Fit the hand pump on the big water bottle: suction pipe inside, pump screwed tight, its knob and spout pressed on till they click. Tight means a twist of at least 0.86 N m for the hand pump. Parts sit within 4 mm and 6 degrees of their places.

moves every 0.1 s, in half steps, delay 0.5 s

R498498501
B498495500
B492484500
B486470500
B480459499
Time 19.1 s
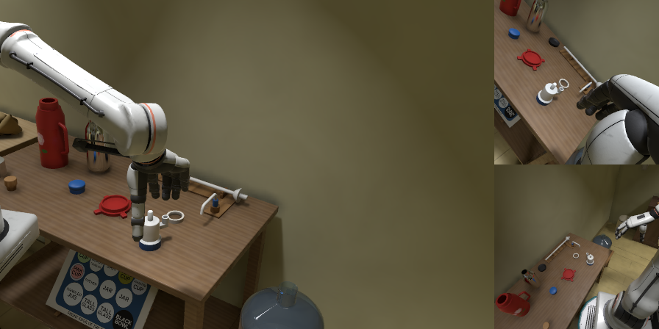C527 R460645464499600500510500599137t521485675i530648677m506649678r482650673l460647646e371558472

B478454499
B480457500
B484466500
B491481500
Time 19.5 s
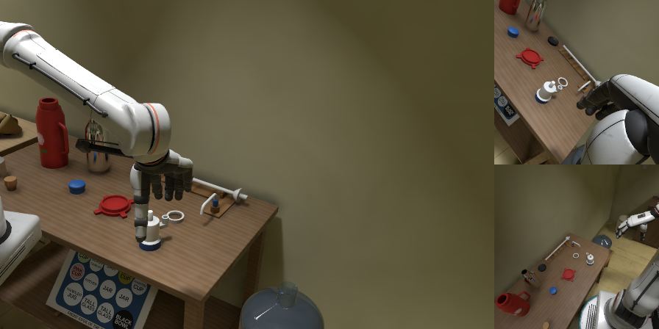C527 R468645459500600500510500599137t521485675i530648677m506649678r482650673l460647646e377558469

hold
hold
hold
hold
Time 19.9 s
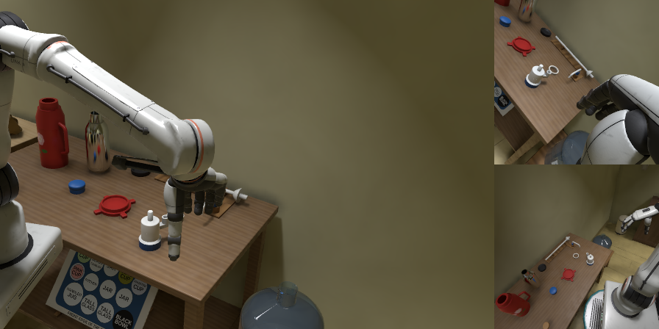C527 R485645449499600501510499599137t521484675i530648677m506649678r482650673l460647646e395558458

hold
hold
hold
hold
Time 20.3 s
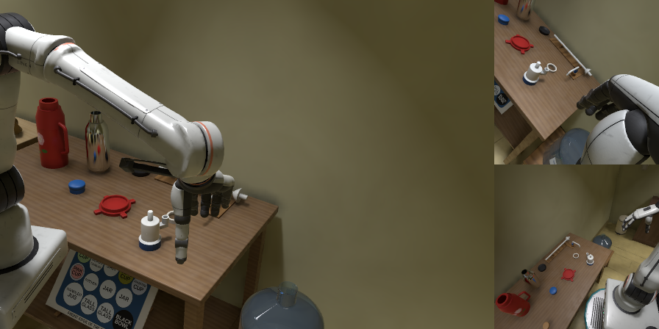C527 R484645449499600501510500599137t521484675i530648677m506649678r482650673l460647646e396558457

Rr500499500
Ri502500500m501500500r500474501l501492504
Ri503500500m502500500r501432485l504456508
Ri503500500m503500500r503413443l509416484
Rr503442428l509421443
Rr502480442l506461436
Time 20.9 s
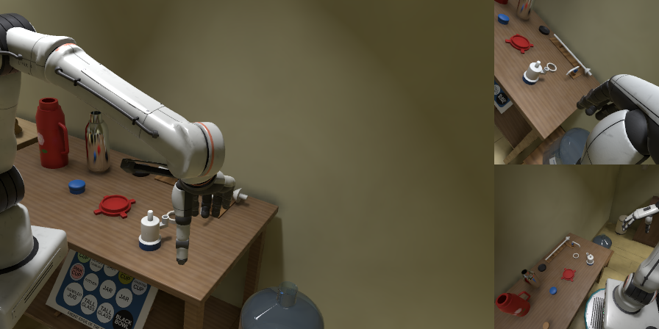C527 R485645449499600501510500599137t521485675i530648677m506649678r482649673l460647646e396558457

Rr501498480l502493461
Rr500500497l500503488
Rt510507502i497498500m497493500r500495494l503496495
Rt507515502i497492502m497480501r500499490l500500491
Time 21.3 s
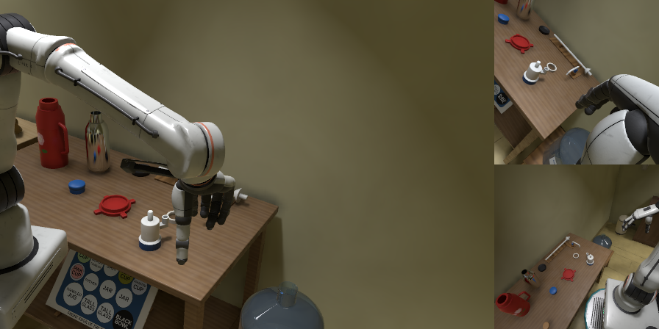C527 R485645449499600501510500599137t521484675i533648677m509649678r485558619l469561628e396558457

Rt504533504i499480504m497480501r500500490l500500492
Rt500536502i501480504m497489504r500500490l500501493
Rt501535499i500480503m499480498
Rt502523498i499480501m501480498
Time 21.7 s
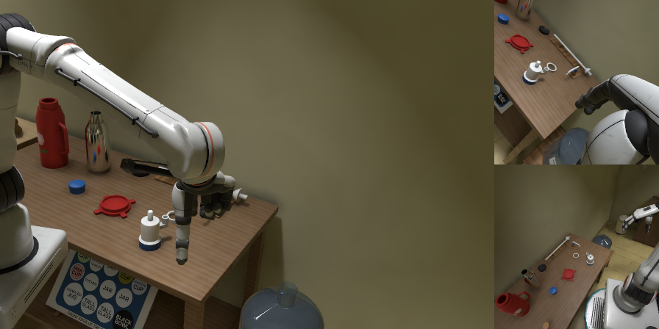C527 R485645449499600501510500599137t524486676i533647677m508648678r486556597l470554588e396558457

Rt501512498i499480500m502480497
Ri499484499m502481495
Ri500489498m501482494
Ri500492498m500482493
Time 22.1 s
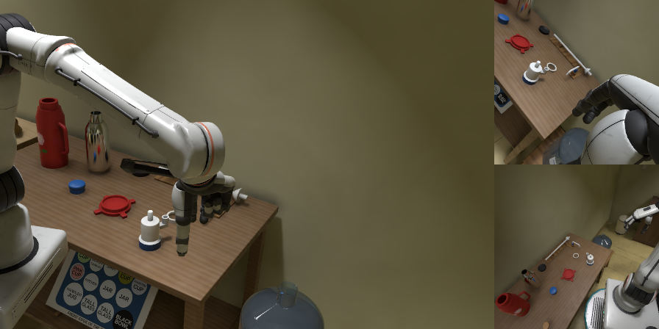C527 R485645449499600501510500599077t529526679i531625682m504625681r486554584l470554578e396558457

Ri500493498m500483492
Ri499494498m500484491
Rm501484490
Ri500498499m501485490
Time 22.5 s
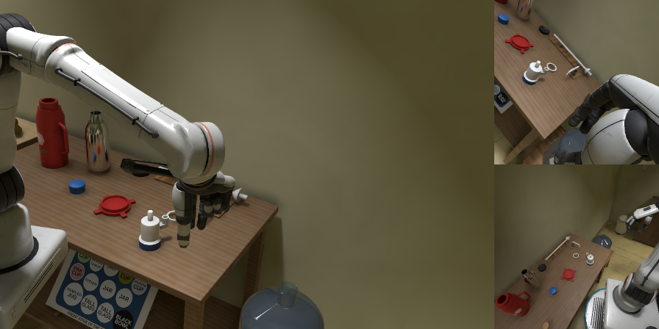C527 R485645449499600501510500599038t530538677i530600681m507594673r486554584l470554577e396558457

Rm500486489
Rm500487488
R495498504m500488488
Rm501489487
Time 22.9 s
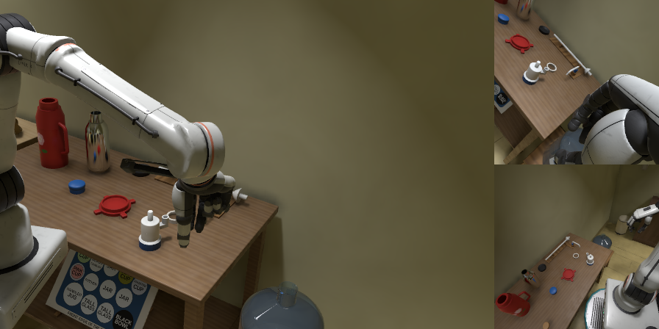C527 R485645449499600501510500599023t530538677i529594678m507572661r486554584l470554577e396558457

Rm500490487
Rm500491486
Rm500492486
R504500515m500496492
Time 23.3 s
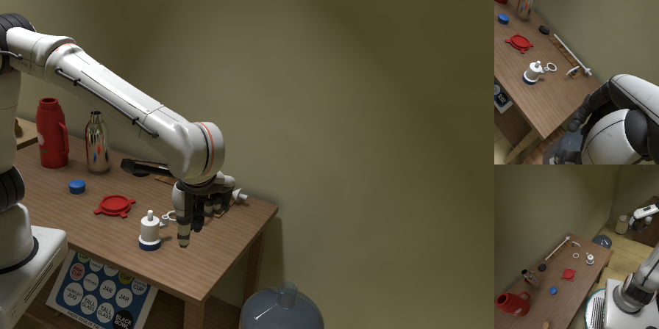C527 R485645449499600501510499599016t530538677i530593678m507557647r486554584l470554577e396558457

R513500543500502500500m500496492
R522502577500506500500m500497492
R528504605499506498500m500497492
R532508619499506498500m500499494
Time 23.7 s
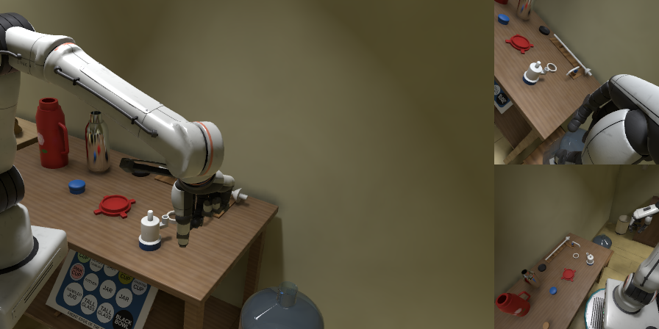C527 R485645449499600501510500599010t530538677i530593678m507545629r486554584l470554577e396558457

R532510622500508497500m500500496
R532514622502508496500m500501496
R532516622502508496500m500501497
R530520621503508498500m500501497
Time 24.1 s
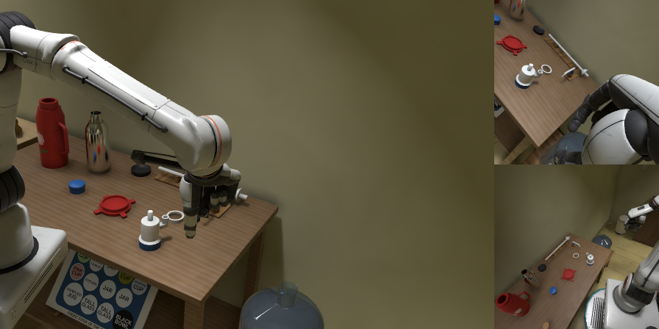C527 R489646464498600500513500599007t530538677i530593678m508540619r486554584l470554577e396558461

R529522619502508496500m500501497
R530524621502508496500m500501497
R532526622504508495500m500501497
R532530619504508495500m500501497
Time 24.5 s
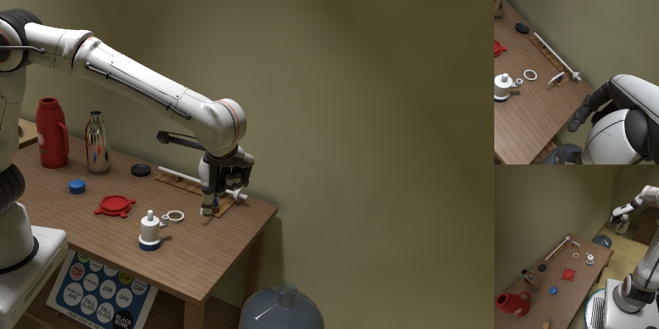C527 R498650493498600499520501598008t530538677i530593678m508541613r486554584l470554577e398558466

R531532618504508495500m500501497
R530534616502508496500m500501497
R530536616503508498500m500502497
R531540618505508496500
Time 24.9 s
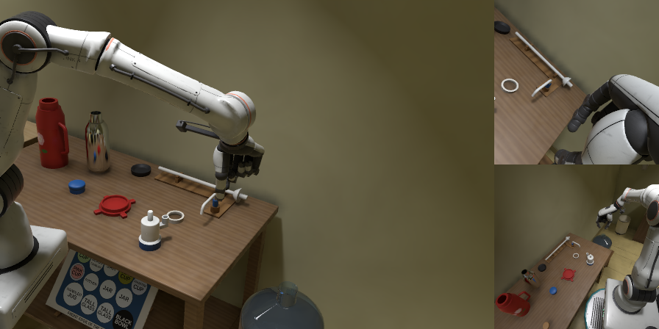C527 R505656518498600499525501597008t530538677i530593678m508542609r486554584l470554577e404560472

R530542614504508495500m500502498
R529544612502508496500m500502497
R529548612502508496500
R529552612504508495500m500502497
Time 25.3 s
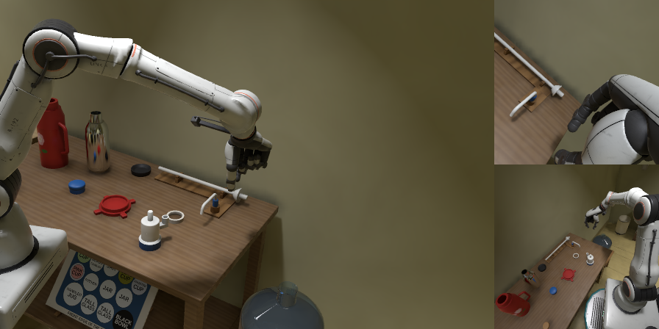C527 R511663540498600499530502595009t530538677i530593678m508544606r486554584l470554577e413565481

R529554609504508495500
R527554600502508496500m500502498
R523552591502508496500m500502498
R518544572505506496500m500502498
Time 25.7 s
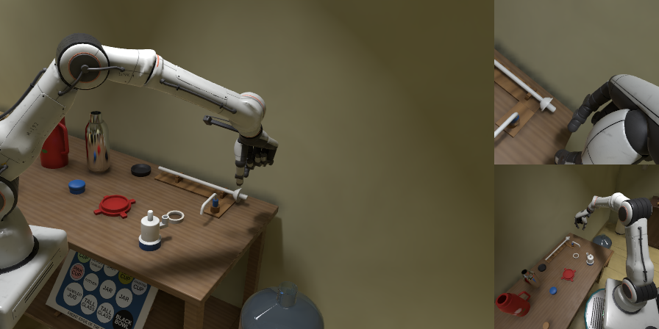C527 R518675568498600499536502593011t530538677i530593678m508547602r486554584l470554577e423574492

R513534556505504496500m500502497
R509522534
R504508515502502496500m500502498
R501498502m500502498
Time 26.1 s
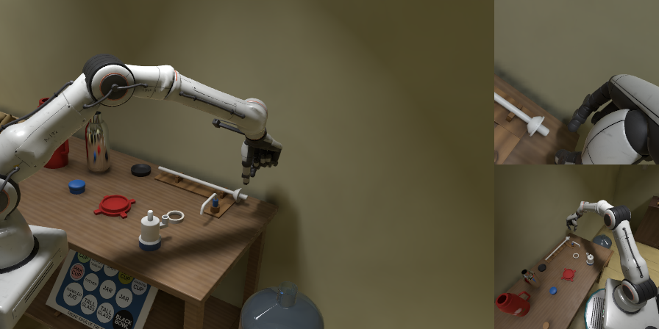C527 R523685586498600498541502591012t530538677i530593678m508549599r486554584l470554577e431588505

Rm500502498
Rm500502498
Rm500502498
Rm500502498
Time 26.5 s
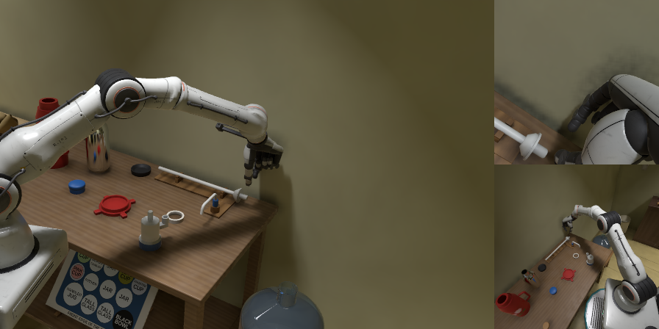C527 R526691595500600499543501590013t530538677i530593678m508552596r486554584l470554577e434595509

R501496494m500502498
Rm500502498
R499496496
Rm500501499
hold
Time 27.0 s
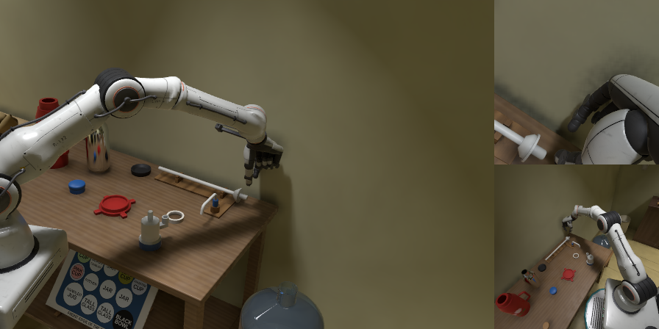C527 R526691595500600500543500590015t530538677i530593678m508555593r486554584l470554577e434594509

R497498500
R492514499
R485532497
R481552495
R479560496
R485558497500502500500
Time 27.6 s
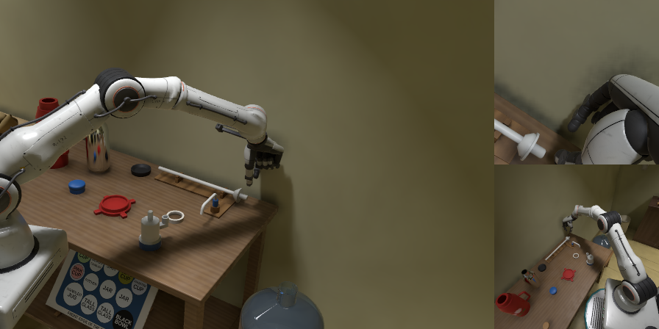C527 R526691595500600500543500590016t530538677i530593678m508557591r486554584l470554577e434594509

R490548497
R496532498
R496522498
R499510498
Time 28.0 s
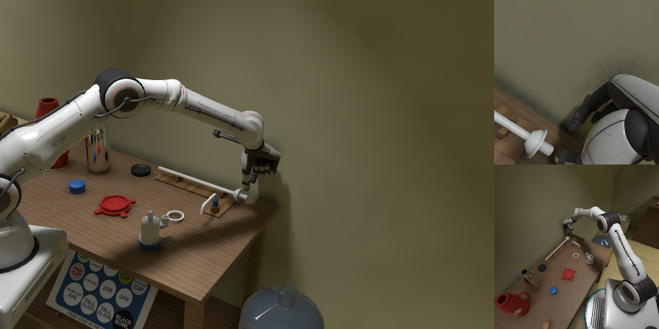C527 R523699594500600500543500590016t530538677i530593678m508557591r486554584l470554577e434595510

R499502498
hold
hold
Rt499510500i501495500
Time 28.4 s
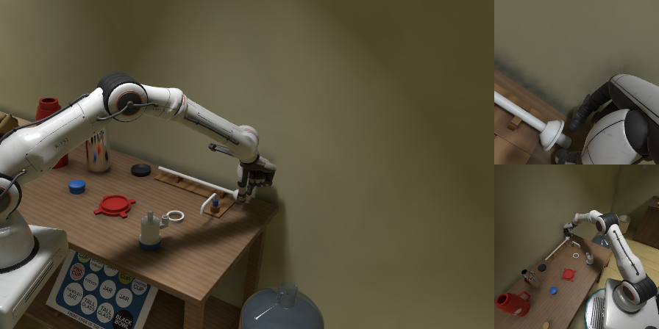C527 R522709594500600500544500590016t530538677i530593678m508557591r486554584l470554577e435598511

Ri501490497
Rt500510500i501490497
Rt501506500i500490497
Rt501505500i499490496
Rt501509498i499490496
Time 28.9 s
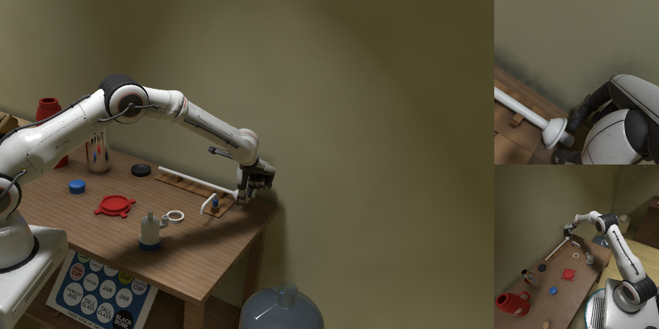C527 R522710594500600500544500590015t530539677i530593678m508557591r486554584l470554577e435598511

Rt501513497
Rt502514496
Rt503515496
Rt503515496
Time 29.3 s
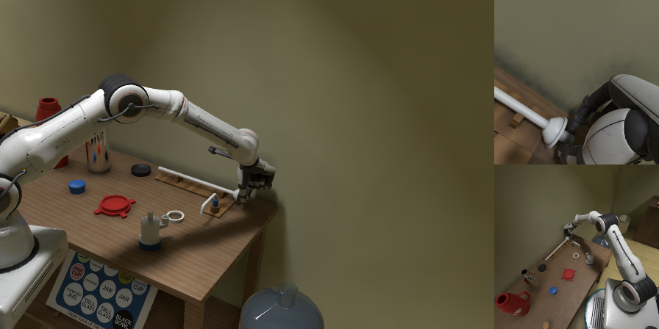C527 R522710594500600500544500590001t529548678i531583675m508557591r486554584l470554577e435598511

hold
hold
R496468501495500491500
R493440501491500479500
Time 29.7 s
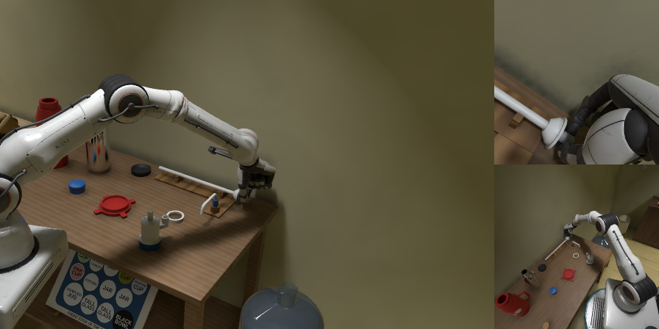C527 R522710594500600500544500590000t530548678i531582675m508557591r486554584l470554577e435598511

R486416505488500471500
R481412505483500468500
R476406511486498465500
R470404513493496465500
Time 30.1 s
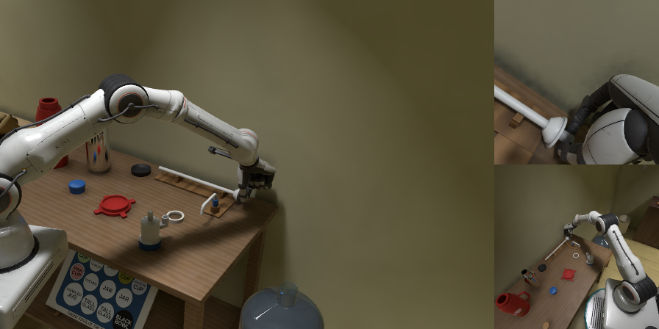C527 R522710594501600499544501590000t530550678i531583675m508557591r486554584l470554577e434597511

R465406514503490462500
R462416517512484463500
R459426519515482463500
R457426523515478463500
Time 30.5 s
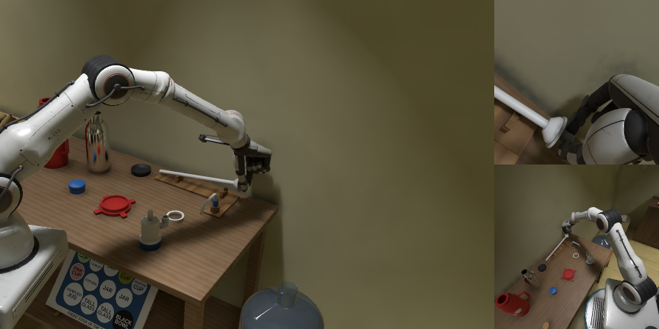C527 R520693595522597490543499590000t530550678i531583675m508557591r486554584l470554577e422583510

R452428530513476465500
R450428534513474465500
R444430536510472464500
R441434535510472464500
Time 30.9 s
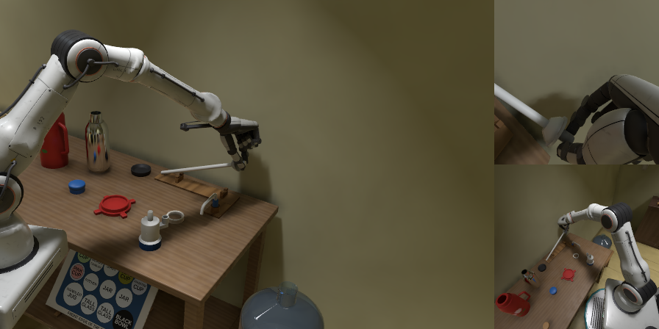C527 R515674599548588498534484593000t530550678i531583675m508557591r486554584l470554577e409570504

R453428524510474467500
R474414505511476469500
R507406477510484474500
R539410452509494483500
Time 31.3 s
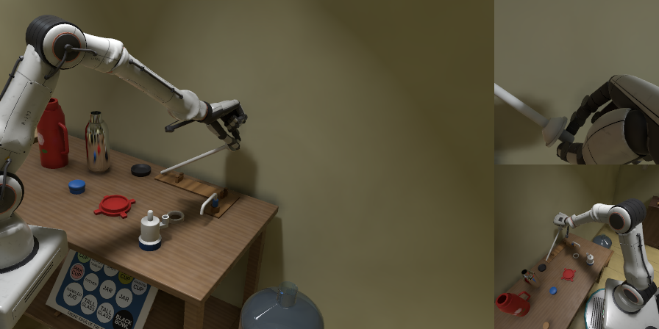C527 R506657606569570517509468594000t530550678i531583675m508557591r486554584l470554577e400564499

R561416435507500487500
R570426423505502486500
R572442414502502483500
R571460409498502481500
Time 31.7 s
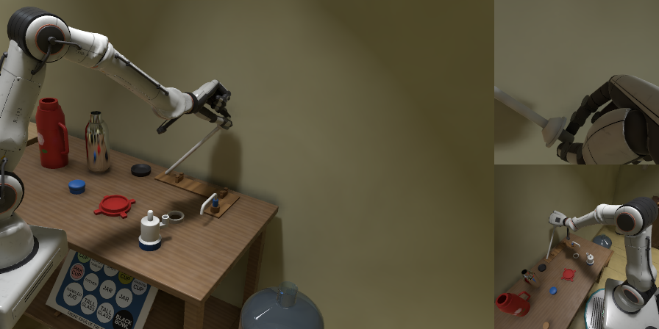C527 R499637610580548536482462591000t530550678i531583675m508557591r486554584l470554577e395560493

R572472404495502481500
R568480402494502479500
R564482397494502479500
R557482395494502479500
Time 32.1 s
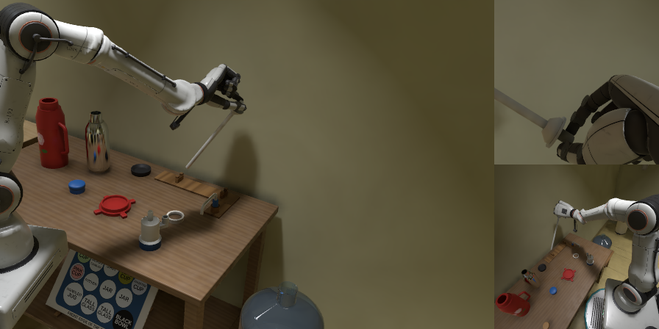C527 R511622597584539538478460589000t530550678i531583675m508557591r486554584l470554577e394558486

R554484390492502481500
R550488388492502483500
R544490387492502483500
R540492383491504482500
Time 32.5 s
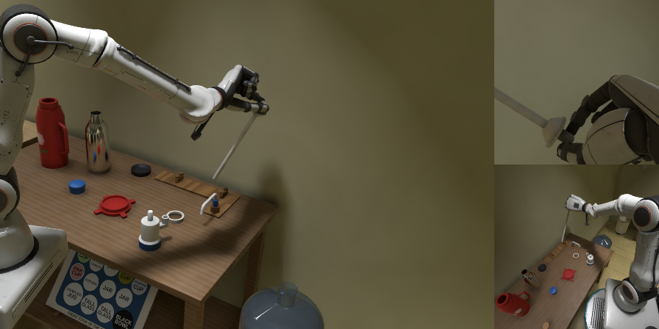C527 R527616576589527537473467590000t530550678i531583675m508557591r486554584l470554577e398559481

R536498381489504483500
R531506380489502486500
R526514381489502486500
R523518383489502486500
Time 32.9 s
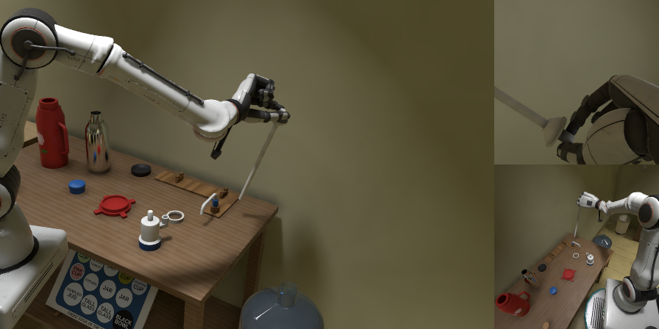C527 R539613552592516535469475592000t530550678i531583675m508557591r486554584l470554577e402559475

R518522390490502487500
R514522401490502490500
R511520420491502492500
R507514441492502493500
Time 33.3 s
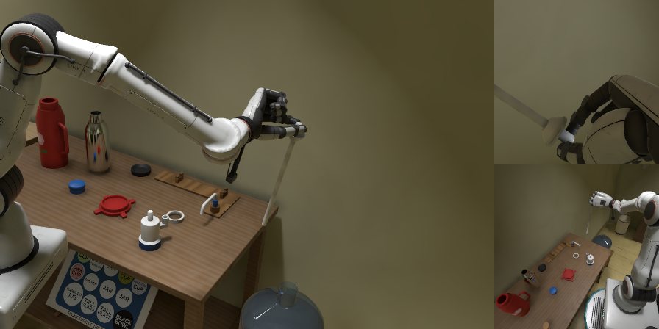C527 R546613526594507534467487593000t530550678i531583675m508557591r486554584l470554577e406561469

R504510466496502495500
R500502487
hold
hold
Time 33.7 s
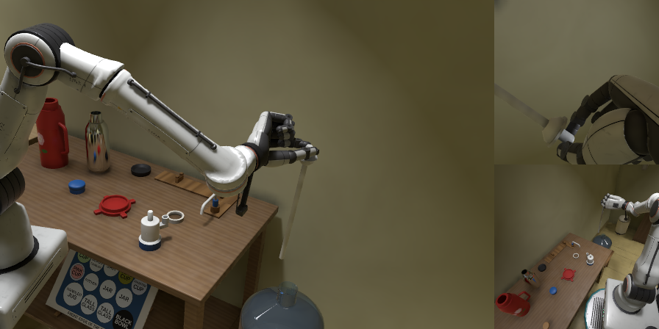C527 R550617503594502534466497594000t530550678i531583675m508557591r486554584l470554577e412564462

hold
hold
hold
R498498504
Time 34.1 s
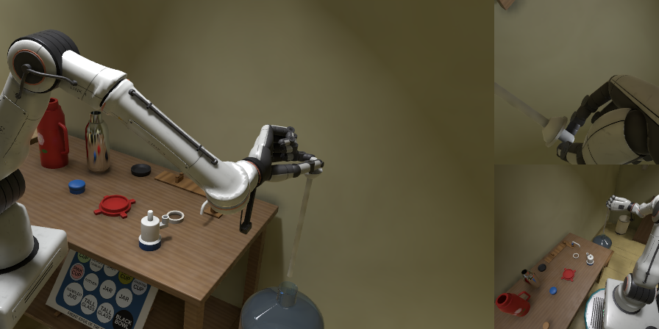C527 R551619496594500534466500594000t531550678i531583675m508557591r486554584l470554577e413565461

hold
hold
hold
R497518500496500498500
R498538497495500496500
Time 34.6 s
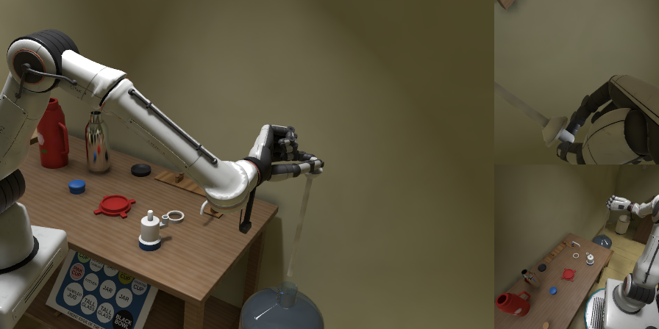C527 R551619496594500533467500594000t531550678i531583675m508557591r486554584l470554577e413564461

R499556498496500498500
R497568500
R497588502
R498602501
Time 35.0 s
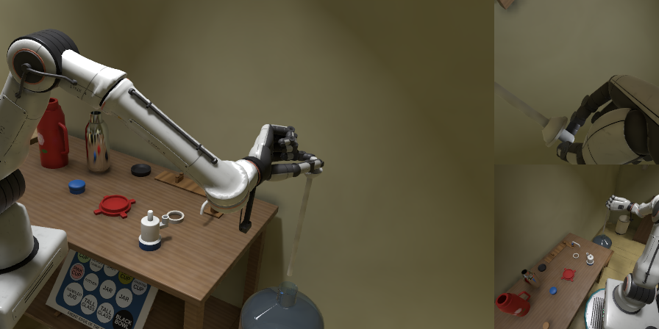C527 R551619497594500533467500594000t531550678i531583675m508557591r486554584l470554577e413565461

R498610501
R497612500
R497612500
R498612501
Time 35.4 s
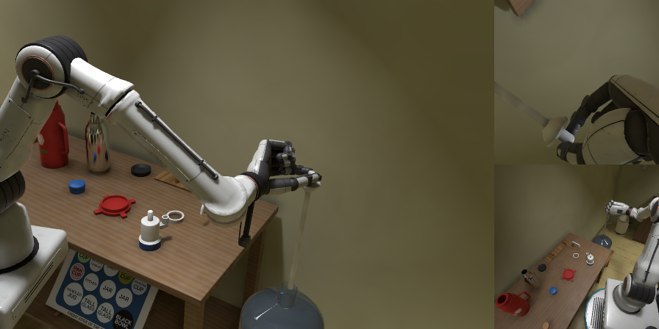C527 R551633496594499533467503594000t531550678i531583675m508557591r486554584l470554577e420569459

R497610502
R497612502
R498610501
R497606500
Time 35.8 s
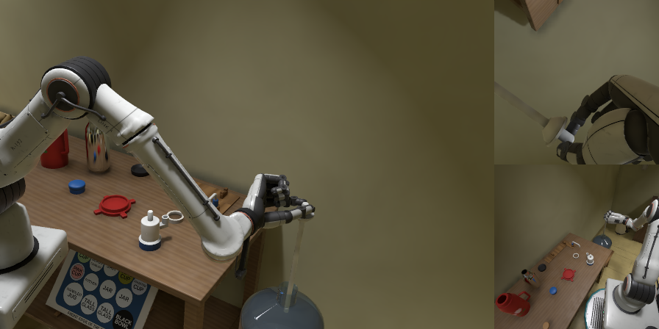C527 R551657496594499533467503594000t531550678i531583675m508557591r486554584l470554577e432579457

R496600501
R497584500
R498566501
R498548501
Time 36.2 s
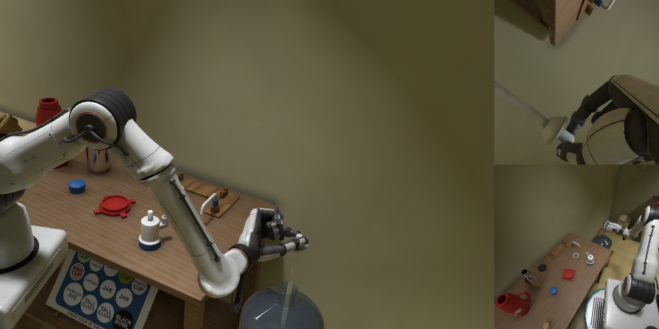C527 R551685496594499533467503594000t531550678i531583675m508557591r486554584l470554577e444594455

R498524501
hold
hold
hold
